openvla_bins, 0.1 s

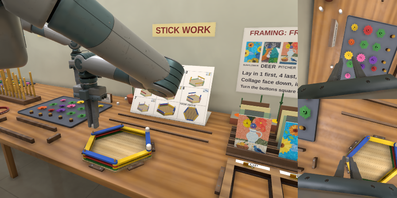R -232 106 827, 1 95 32, 92 11 -37, 17. L -431 -85 1245, 1 95 32, -13 32 -94, 36. Base. Camera 440, -1 -95 -32

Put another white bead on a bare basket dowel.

127 129 127 128 128 128 1 128 128 128 128 128 128 71 128 128 128
